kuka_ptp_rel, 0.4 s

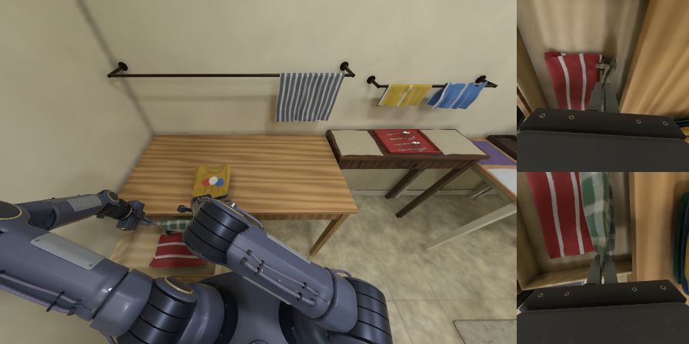R joints -69 82 -31 79 43 32 -66, 388 242 847, 12 21 -97, 99 -2 12, 4. L joints 62 39 21 93 -23 40 58, 387 497 865, 12 -17 -98, 99 1 12, 4. Torso joints 586. Base. Head 0 49. Camera 50 3 1597, 66 0 -75, 0 -100 0

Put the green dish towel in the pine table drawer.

R: PTP_REL {A1 -2.68, A2 1.46, A3 2.67, A4 4.16, A5 3.06, A6 -5.75, A7 -0.72}
R: GRIP(0.0)
L: PTP_REL {A1 4.25, A2 0.81, A3 -0.97, A4 4.44, A5 -0.34, A6 -5.72, A7 -3.24}
L: GRIP(5.7)
